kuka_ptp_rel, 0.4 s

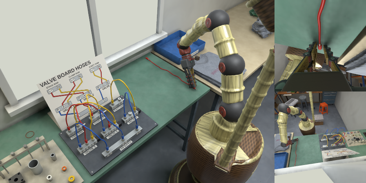R joints 40 27 15 99 -4 79 -28, 324 -270 25, -54 36 -76, -25 -93 -27, 22. Torso joints 70. Base. Camera 23 892 1049, 39 -61 -69, -84 -54 -1

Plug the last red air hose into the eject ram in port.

PTP_REL {A1 -0.02, A2 -0.07, A3 0.03, A4 0.07, A5 -0.09, A6 -0.14, A7 0.06}
GRIP(0.0)
